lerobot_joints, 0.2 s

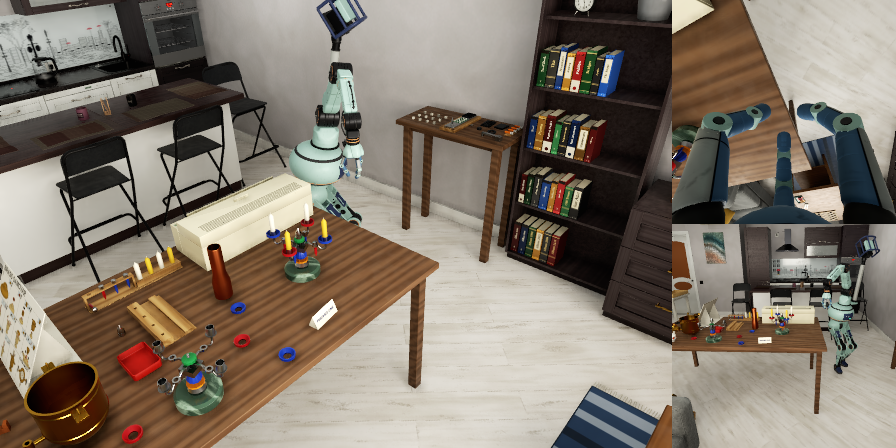R joints 63 30 83 9 62 -79, 243 -496 247, 0 -1 -100, 98 19 0, 36, tips 0 -26 147, 22 13 147, -22 13 147. Torso joints 236. Base. Camera 801 -2477 1230, -27 81 -52, 96 28 -6
{"j1.pos": 63.5, "j2.pos": 30.1, "j3.pos": 83.2, "j4.pos": 9.4, "j5.pos": 62.4, "j6.pos": -78.6, "grip.pos": 25, "thumb_x.pos": 0.0, "thumb_y.pos": -26.0, "thumb_z.pos": 147.0, "index_x.pos": 22.3, "index_y.pos": 13.0, "index_z.pos": 146.9, "middle_x.pos": -22.2, "middle_y.pos": 12.8, "middle_z.pos": 146.7, "t1.pos": 235.8, "forward.pos": 0.0, "left.pos": 0.0, "turn_left.pos": 0.0}

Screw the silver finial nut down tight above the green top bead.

{"j1.pos": 63.6, "j2.pos": 30.1, "j3.pos": 83.2, "j4.pos": 9.5, "j5.pos": 62.4, "j6.pos": -78.8, "grip.pos": 25, "thumb_x.pos": 0.0, "thumb_y.pos": -25.9, "thumb_z.pos": 147.0, "index_x.pos": 22.2, "index_y.pos": 12.9, "index_z.pos": 146.9, "middle_x.pos": -22.6, "middle_y.pos": 12.8, "middle_z.pos": 146.9, "t1.pos": 235.8, "forward.pos": -51.0, "left.pos": -2.2, "turn_left.pos": 4.0}
